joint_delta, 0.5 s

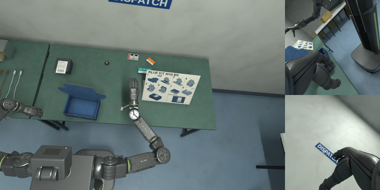R joints 30 74 -34 124 -25 -36 96, 578 -297 1168, 90 8 -43, 43 4 90, 79, tips 13 -6 105, 18 85 105, 3 85 105, -11 85 102, -23 84 88. L joints 53 84 -63 107 121 -73 -81, 379 331 962, -1 -1 -100, 10 100 -1, 34, tips 12 -16 104, 18 -63 106, 4 -63 105, -10 -62 102, -23 -65 92. Torso joints 749. Base. Camera 96 -260 2227, 36 -10 -93, 3 -99 12

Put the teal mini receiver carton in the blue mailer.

R507490495493503501491499t500500500i500499501m500500500r500500500l500500500 L501493500491499496499501t500500500i500499500m500500500r500500500l500500500 B518503508
